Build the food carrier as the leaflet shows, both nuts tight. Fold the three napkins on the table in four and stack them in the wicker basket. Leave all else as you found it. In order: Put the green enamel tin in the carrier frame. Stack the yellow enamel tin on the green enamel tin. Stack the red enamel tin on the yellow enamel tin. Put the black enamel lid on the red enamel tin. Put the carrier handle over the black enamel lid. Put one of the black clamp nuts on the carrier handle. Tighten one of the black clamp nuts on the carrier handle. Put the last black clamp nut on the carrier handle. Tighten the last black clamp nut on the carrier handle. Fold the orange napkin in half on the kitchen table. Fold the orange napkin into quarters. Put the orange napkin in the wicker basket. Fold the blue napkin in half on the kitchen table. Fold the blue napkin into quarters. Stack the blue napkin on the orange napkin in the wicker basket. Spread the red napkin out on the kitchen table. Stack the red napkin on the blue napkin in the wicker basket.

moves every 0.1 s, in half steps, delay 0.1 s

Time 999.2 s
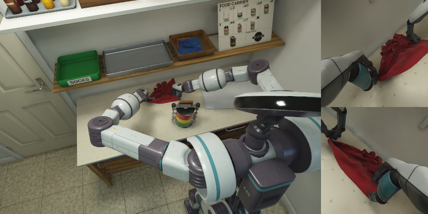C555 R526806495498600503451497587038t521528653i530586655m506586655e639698448 L461799480500600509503509400000t521446650i531429654m506436651e426696353

R502506499t501513497i500492498m500496498
R499506503t502516497i500491498m500495499
R498506505t502521495i500489497m500493499
R498504505t502517496i500490498m500494499
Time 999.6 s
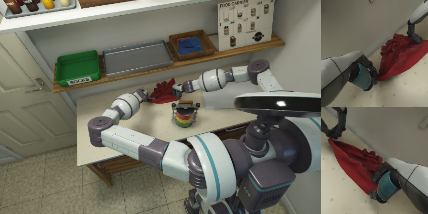C555 R526806495499600502451497587022t522537651i530577653m506581653e639698448 L461799480500600509503509400000t521446650i531429654m506436651e426696353

Rm500495499
R499502503t500504500m500496500
Rt499499501i500499500
Rt499496502i500500501
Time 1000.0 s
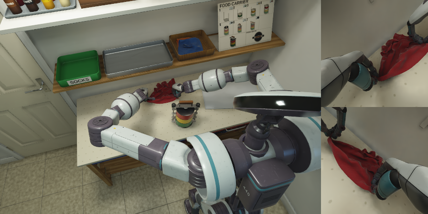C555 R525807496498600503451497587000t523552648i530569651m506575652e639699448 L461799480500600509503509400000t521446650i531429654m506436651e426696353

R498502501t500499501i500499500m500498500
Rt501508498i500493498m500495499
R500502500t501513496i500490497m500494499
Rt501513495m500494498e499496503
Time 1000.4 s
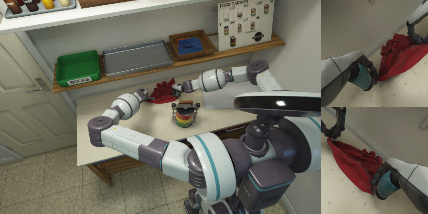C555 R525807496498600503451497587000t523551650i530568652m506572652e639699448 L461799480500600509503509400000t521446650i531429654m506436651e426696353

Rt501512496i499491497m501495499
Ri499490496
R500502500502500499500t503512496m500497500
Rt503512495i500488496
